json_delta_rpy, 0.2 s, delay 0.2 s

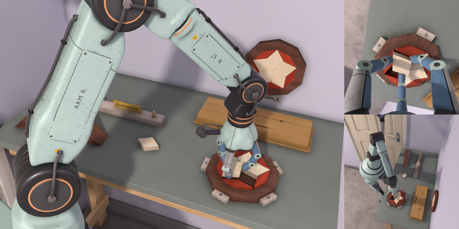R 363 -197 935, 1 0 -100, 98 20 1, 44, tips 0 -29 146, 27 16 146, -26 15 146. Base. Camera -283 -524 1621, 62 51 -59, 64 -77 1

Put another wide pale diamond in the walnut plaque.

{"arm": {"position": {"x": 0.2, "y": -0.4, "z": -3.3}, "rotation": {"roll": 0.0, "pitch": 0.0, "yaw": -0.5}, "grip": 0.20}}
